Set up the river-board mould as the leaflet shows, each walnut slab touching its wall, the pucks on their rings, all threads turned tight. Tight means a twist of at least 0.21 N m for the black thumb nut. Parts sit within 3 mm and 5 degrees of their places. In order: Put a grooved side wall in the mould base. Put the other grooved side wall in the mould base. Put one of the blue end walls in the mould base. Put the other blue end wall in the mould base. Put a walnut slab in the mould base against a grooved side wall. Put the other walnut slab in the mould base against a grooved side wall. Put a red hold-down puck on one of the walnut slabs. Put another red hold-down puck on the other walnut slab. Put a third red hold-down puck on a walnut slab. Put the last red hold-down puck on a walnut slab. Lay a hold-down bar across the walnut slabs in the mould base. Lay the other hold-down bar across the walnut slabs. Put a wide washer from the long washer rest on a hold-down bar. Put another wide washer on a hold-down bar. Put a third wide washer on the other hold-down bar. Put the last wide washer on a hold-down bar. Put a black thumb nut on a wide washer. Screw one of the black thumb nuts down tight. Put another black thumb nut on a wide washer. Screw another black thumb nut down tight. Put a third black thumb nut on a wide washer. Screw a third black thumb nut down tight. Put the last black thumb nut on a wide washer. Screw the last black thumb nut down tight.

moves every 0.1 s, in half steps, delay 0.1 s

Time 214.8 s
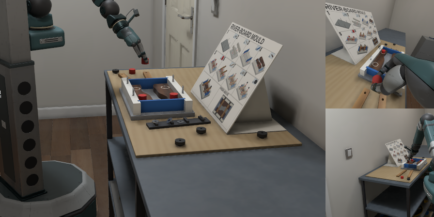C520 R487600684549587512523500403013t514527625i515565626m506545562e402500752

hold
hold
hold
hold
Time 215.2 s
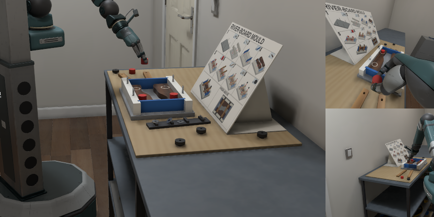C520 R487600683549587511523500403013t514527625i515565626m506545562e402500751

R519504476 B500500500
R539510448500502500500
R555516424
R561516413500504500500
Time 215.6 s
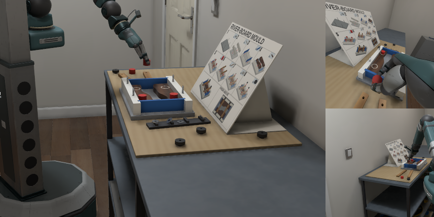C520 R490600679549587511522500403013t514527625i515565626m506545562e405504748

R561516410
R556516414499504499500
R542524434
R523526461
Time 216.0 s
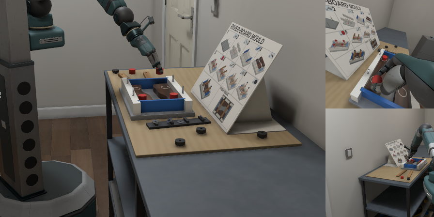C520 R503604661548587511520501402013t514527625i515565626m506545562e413520738

R509518483
hold
hold
hold
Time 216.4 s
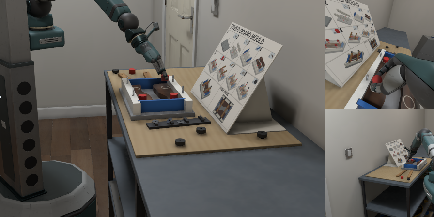C520 R506608656549587510520500402013t514527625i515565626m506545562e415527735

R499504499
R501510499
R501518499
R500522500
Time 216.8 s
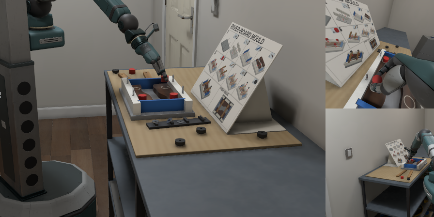C520 R506609656549587510520500402013t514527625i515565626m506545562e415528735

R500522500
R500518500
R500512500
hold
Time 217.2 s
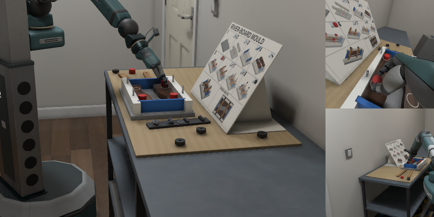C520 R506614656549587510520500402013t514527625i515565626m506545562e416530734

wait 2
R499502501t502510498
R500504503t501508498i501494498
Rt500503500i500498500
Rt500499500i500501500
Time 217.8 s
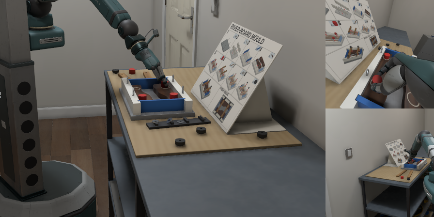C520 R506614656549587510520500402013t515527625i515565626m506545562e416530734

Rt500496500i500503500
Rt500495500i500504500
Rt500495499i500505499m500499505
Rt500498500i500503500m500498507
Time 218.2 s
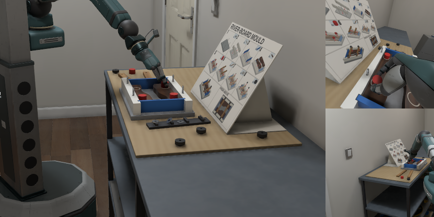C520 R506614656549587510520500402018t514524625i515568626m506545562e416531734

Rt501500500m500499508
Rm500500507
Rm500500505
Ri500499500m500500502
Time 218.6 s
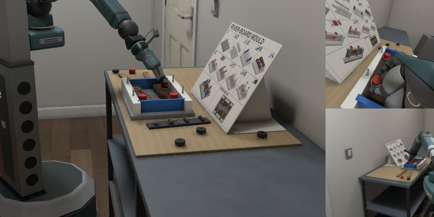C520 R506614656549587510520500402021t515522625i515572626m506544571e416531734

Rm500500502
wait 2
R500496500
R500484500
R500470500
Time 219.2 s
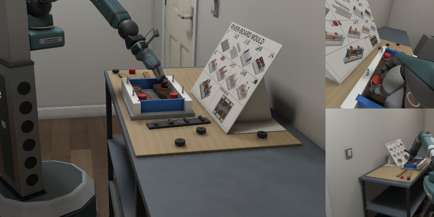C520 R506614656549587510520500402020t515522625i515571626m506543574e416530734

R500458500
R500450500
R500454500
R500464500
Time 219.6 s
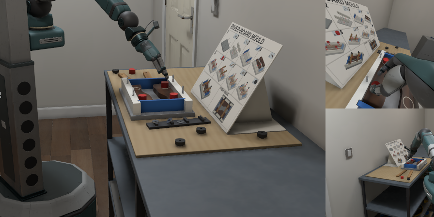C520 R506606656549587510520500402020t515522625i515571626m506543574e415526736

R500480500
R500492500
hold
hold
R494502531500496503500t500497500i500503500
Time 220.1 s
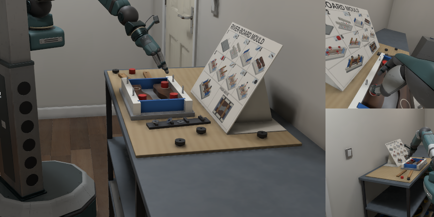C520 R506602656549587510520500402020t515522625i515571626m506543574e414524736

R486506563498488507500
R478508592497482511500
R472512603497480514500
R469512608497478514500
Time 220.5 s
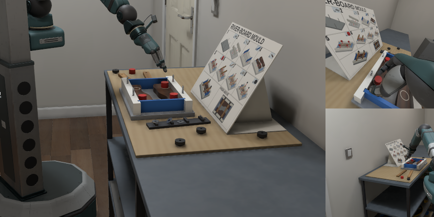C520 R504603667545589512527499404024t515520625i515574626m506544574e413517741

R467512610496476515500
R463512608496476515500
R460514608497476517500
R456514607497476517500
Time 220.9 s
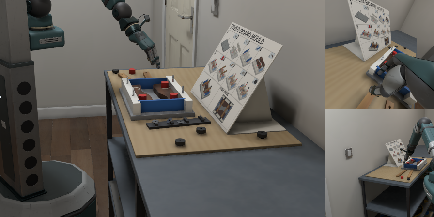C520 R496605689533593515542500409024t515520625i515574626m506544574e409505751

R455514605496476516500
R451514604496474516500
R448514601496474516500
R445514601497474514500
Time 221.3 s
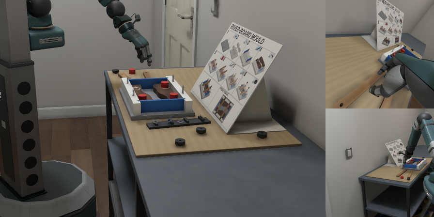C520 R485608710521596517557502418024t515520625i515574626m506544574e404497760

R445514595497476514500
R451510579497478511500
R464508558498484510500
R481506532500490506500
